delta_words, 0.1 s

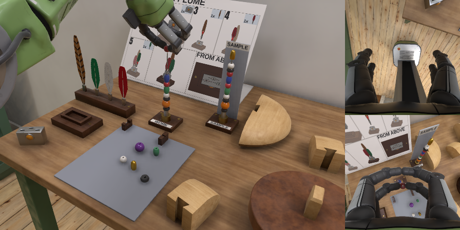R 11 192 602, 47 78 40, 65 0 -76, 0, tips 18 -7 130, 18 5 130, -18 13 130, -18 -12 130. L -435 279 406, 0 100 0, 96 0 -29, 126, tips 18 74 147, 18 -74 147, -18 -74 147, -18 74 147. Base. Camera 405, 2 53 85, 100 -3 0

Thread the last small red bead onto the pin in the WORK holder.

R right 1 away 14 tipaway 0 open 1t500502499i500498499m500496498r500504498 L right 0 tipaway 0 B500500500
